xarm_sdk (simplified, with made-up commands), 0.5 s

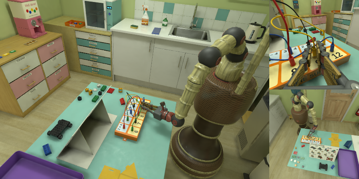R 550 352 75, 91 -37 -19, -38 -93 0, 12. Base. Camera 356 1229 887, 23 -76 -60, -94 -33 6
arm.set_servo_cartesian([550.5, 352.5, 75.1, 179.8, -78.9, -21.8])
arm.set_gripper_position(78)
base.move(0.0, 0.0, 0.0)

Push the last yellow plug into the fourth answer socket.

arm.set_servo_cartesian([549.5, 351.9, 67.2, 180.8, -78.6, -22.7])
arm.set_gripper_position(0)
base.move(0.0, 0.1, 0.0)
